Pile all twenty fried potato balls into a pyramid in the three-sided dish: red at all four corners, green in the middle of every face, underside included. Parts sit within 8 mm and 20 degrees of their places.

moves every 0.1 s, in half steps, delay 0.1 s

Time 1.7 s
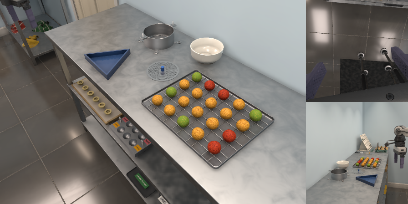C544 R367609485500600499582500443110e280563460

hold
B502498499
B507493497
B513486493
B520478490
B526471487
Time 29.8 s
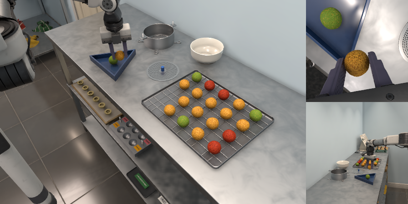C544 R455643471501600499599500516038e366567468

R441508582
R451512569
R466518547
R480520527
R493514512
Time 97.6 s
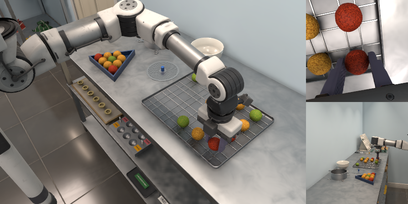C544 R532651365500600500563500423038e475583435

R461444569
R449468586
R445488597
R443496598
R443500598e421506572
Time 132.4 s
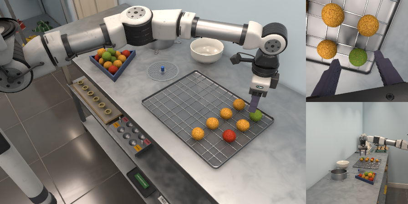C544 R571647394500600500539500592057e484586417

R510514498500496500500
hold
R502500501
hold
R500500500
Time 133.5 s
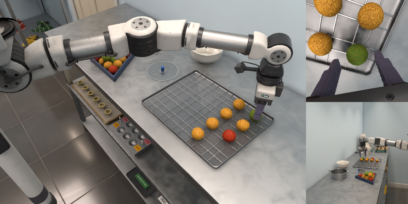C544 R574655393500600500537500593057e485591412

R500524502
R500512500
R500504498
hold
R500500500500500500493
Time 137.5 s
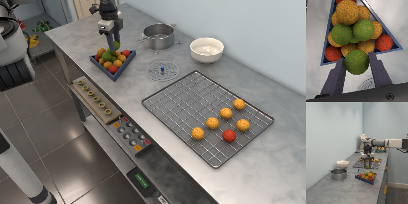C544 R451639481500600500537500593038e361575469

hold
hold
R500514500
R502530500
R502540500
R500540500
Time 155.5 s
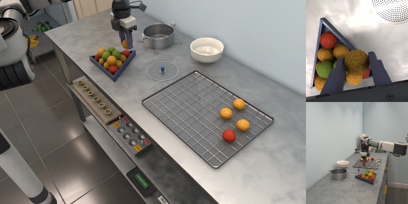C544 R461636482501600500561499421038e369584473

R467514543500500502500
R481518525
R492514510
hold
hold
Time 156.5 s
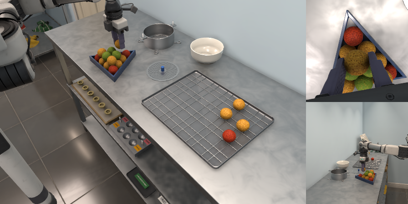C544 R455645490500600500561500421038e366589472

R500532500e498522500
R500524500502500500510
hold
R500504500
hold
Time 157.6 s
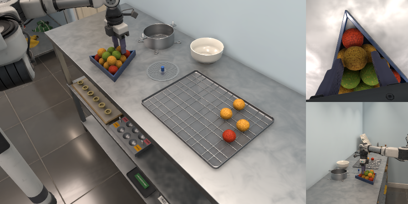C544 R455647489500600500561500421048e366590472

R560466442
R574484429
R577498426
R577504426498500500509
R578506424
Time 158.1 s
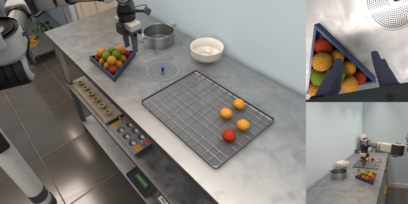C544 R472640472500600500561501421048e384585477

R578504424500500498500
R578504424
R578506424
R578506424
R577506426
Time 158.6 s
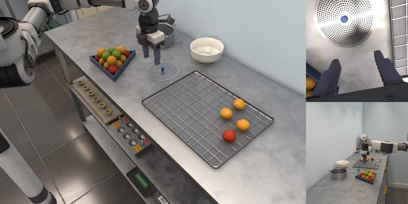C544 R493641452500600500561500421057e409584477

R577504426
R576504424
R578504424e597506469
R578506424e596508463
R576506424e593506457
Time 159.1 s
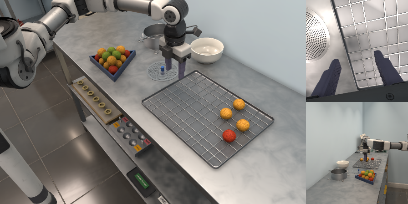C544 R514642432500600500561500421057e435585470

R576504424e589502452
R576504424e586502447
R576506424e583504441
R577506426e579504436
R575508429e573506433
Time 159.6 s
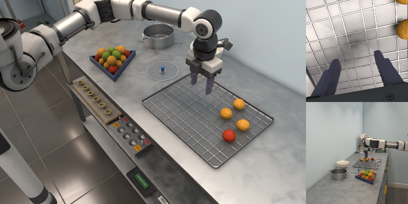C544 R534644411499600500561500421057e459586455

R567512435e565512435
R555518446
R537522464
R521522483
R509512494
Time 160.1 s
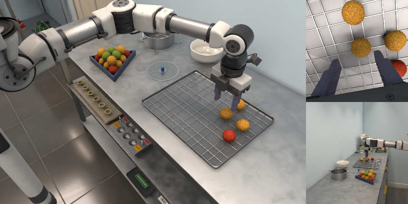C544 R548648397499600500561500421057e470588443

hold
R500500500
hold
R500502500
R502512500
R502524500
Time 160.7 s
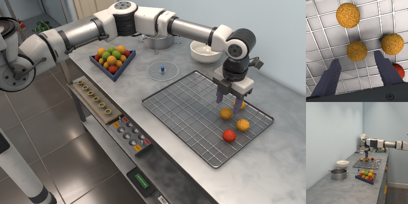C544 R549649397500600500561500421057e471590442

R502536500
R502540501500500500483
R500534502
R500524500
R500512500
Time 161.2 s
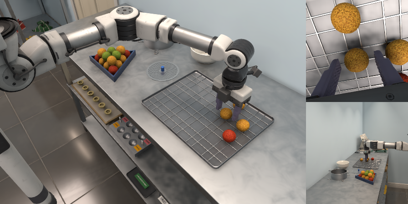C544 R550658397500600500561500421055e471594441

R500504500
hold
R500500500500500500493
hold
hold
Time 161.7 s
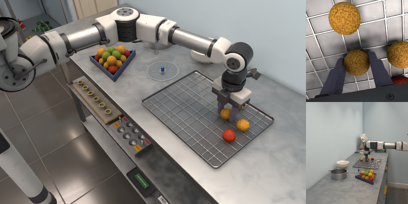C544 R550659397500600500561500421038e471594441

hold
hold
R500500500500500500507
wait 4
R500482500
R496462501
R484440512
R469430524
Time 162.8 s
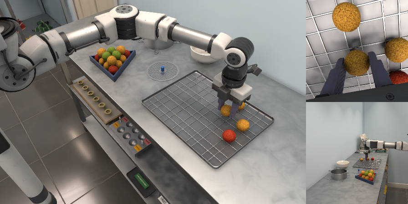C544 R549652397500600500561500421038e470590443

R448436541
R431454556
R421472564
R417482567
R415486567
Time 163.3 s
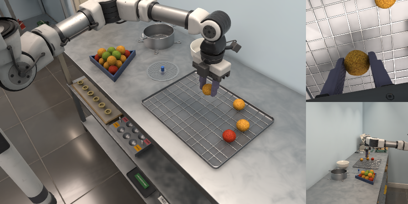C544 R533641410501600500561500421038e457584456

R415488567
R415488567
R416488569
R416488569
R415488567e403504533
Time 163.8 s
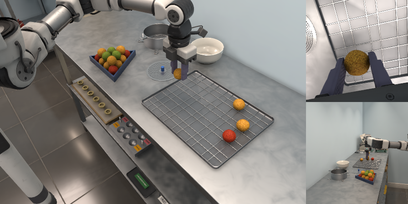C544 R508637430501600500561500421038e428582473

R415488567
R417488567
R417488567
R415488567
R415488567
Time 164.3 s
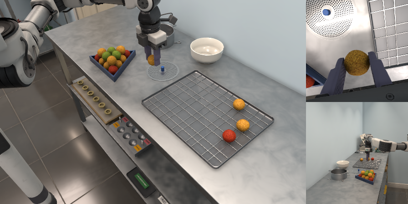C544 R486634448501600500561500421038e400582478

R417486567
R417488567
R415488567
R415488567
R415488567500500502500
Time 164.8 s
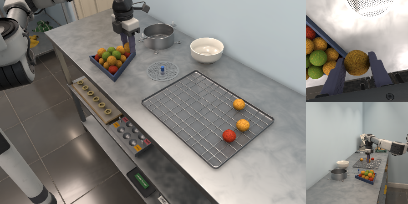C544 R466631465501600500561499421038e378583476

R417488567
R419490565
R426496559
R438504550
R458512533
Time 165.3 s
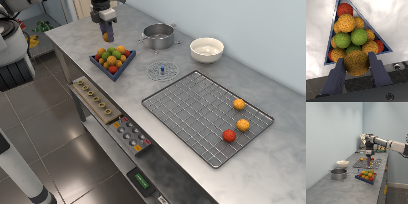C544 R445629481501600500561500421038e357584468

R477518518
R492512508
hold
R500500500
hold
R500502500
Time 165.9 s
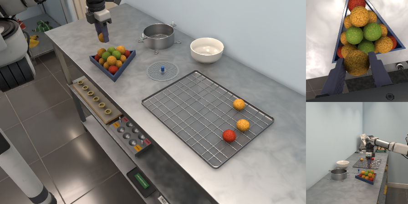C544 R440631485500600500561500421038e353586466

R500516500
R500530500e498524500
R500540500
R500540500
R498534500
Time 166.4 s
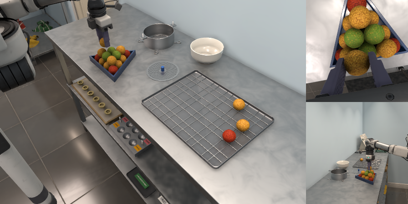C544 R440639485500600500561500421038e352591466

R498524500500500500510
R500512500500500500509
R502504500
hold
hold
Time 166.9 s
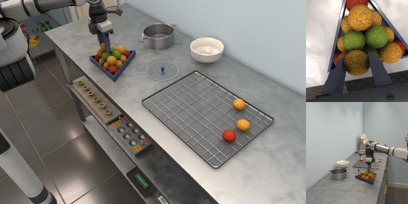C544 R440642485500600500561500421047e352593466

hold
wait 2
R500482500
R503464497
R523452484
R548452470
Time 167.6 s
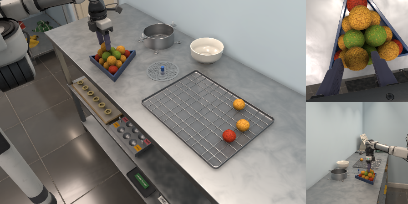C544 R441637484500600500561500421047e354589467

R572470456
R586492447
R593506441
R593510441500500500510
R591510441
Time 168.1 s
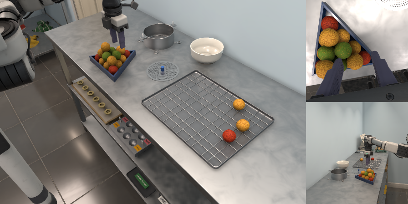C544 R462633471500600500561500421047e375585475

R591510443
R593510443500500498500
R593510441
R591510441
R591512441
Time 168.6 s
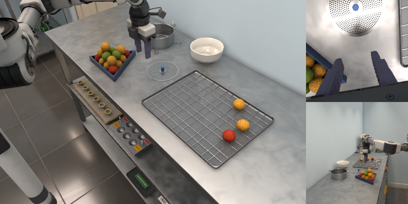C544 R484635457500600500561500421047e396584478

R591512441
R591510441
R591510443
R593510443e598512470
R593510441
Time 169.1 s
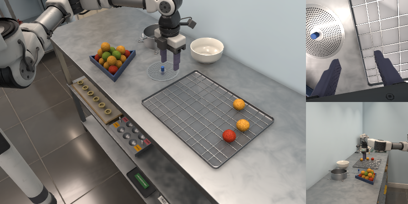C544 R511638440499600500561500421057e430585472

R591512441
R591510441
R591510441
R591510443
R591512443
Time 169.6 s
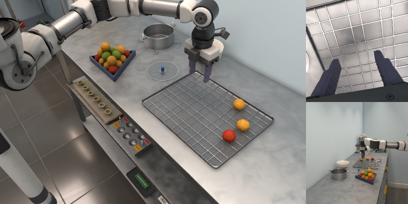C544 R535641424499600500561500421057e455586458

R591514443
R587514444
R579518450
R564522460
R543524475
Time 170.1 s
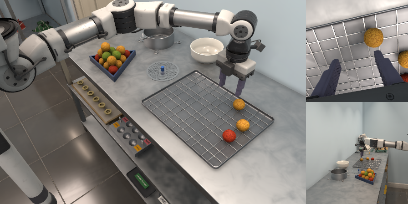C544 R556645411499600500561500421057e471588441

R524522488
R509514496
hold
hold
R500500502
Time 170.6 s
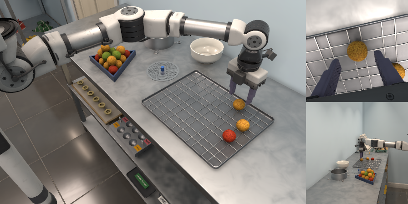C544 R562649407500600500561500421057e476590434

R502502501
R502512500
R504524499
R504534499
R502540500500500498483
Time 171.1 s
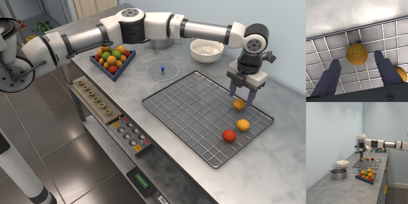C544 R563654407500600500561500421057e477592433

R500534500
R499524502
R500512502
R500504500
hold
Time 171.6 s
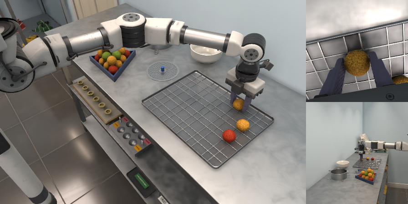C544 R563659407500600500561499421040e476595433

R500500500500500500493
R500500500
hold
hold
R500480500
R497460503500500500507
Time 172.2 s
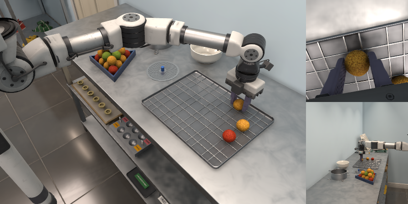C544 R563659407500600500561500421038e476595433

R480436513
R461426526
R438436543500500502500
R421456556
R412472562
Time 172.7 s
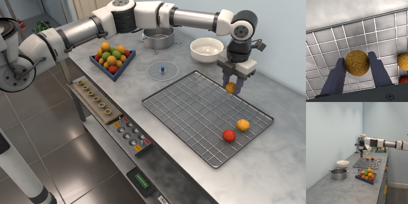C544 R551642415501600501561500421038e466586448

R409482565e418496579
R407486565
R405488566
R407486565
R407486565
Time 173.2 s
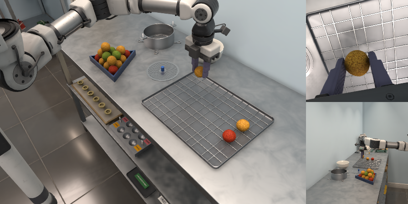C544 R529638431501600501561500421038e447585464

R407486565
R407488567
R407486567
R405486566
R407486565e400506520
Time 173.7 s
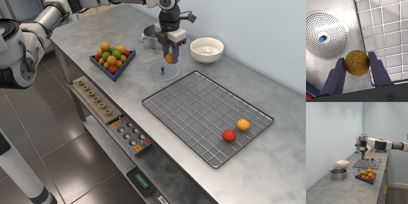C544 R502634450501600500561500421038e415583476

R407486565e396504512
R407488565e400502505
R407488565
R409486565
R409486565
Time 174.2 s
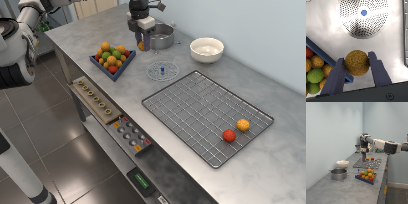C544 R477631468501600500561500421038e387584477

R407486565
R409490565
R417496559
R430502550
R453512534
